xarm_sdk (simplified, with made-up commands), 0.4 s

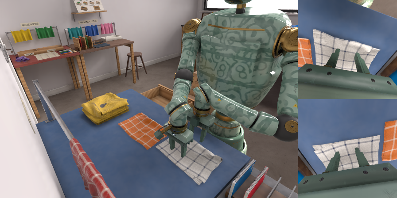R 503 72 826, -6 -1 -100, 6 -100 1, 46. L 379 68 827, 7 0 -100, -6 100 0, 46. Base. Camera 904 426 1376, -52 -69 -50, -78 62 -4
right.set_servo_cartesian([503.4, 71.7, 826.4, 179.5, 3.7, 3.6])
right.set_gripper_position(353)
left.set_servo_cartesian([379.3, 67.9, 827.2, -179.8, 4.2, -176.4])
left.set_gripper_position(353)
base.move(0.0, 0.0, 0.0)

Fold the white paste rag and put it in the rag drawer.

right.set_servo_cartesian([502.9, 75.9, 790.7, 179.8, 3.7, 3.6])
left.set_servo_cartesian([375.6, 66.7, 791.3, -179.8, 4.2, -176.5])
base.move(0.0, -0.1, 0.0)
